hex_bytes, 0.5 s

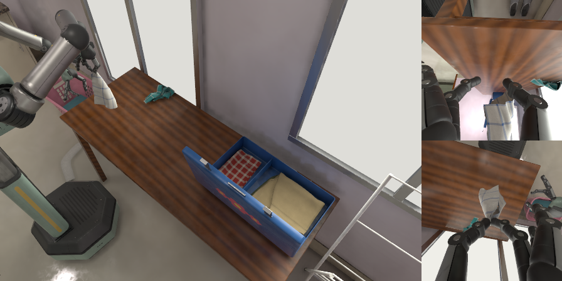R -611 1084 1266, 0 100 -1, -92 1 39, 0, tips 0 -11 145, 23 78 145, 0 5 147, -23 78 145. L -787 1348 1379, 49 74 -45, 68 -1 73, 39, tips 0 30 145, 23 -101 130, 0 -28 147, -23 -102 129. Base. Camera 1452, 0 80 60, 100 0 0

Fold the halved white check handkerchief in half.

7E87DD7F47F87F7A4EFFF800800800800800800800800800800800800800800800800800800B0A800800800800800800800800800800800800800800800
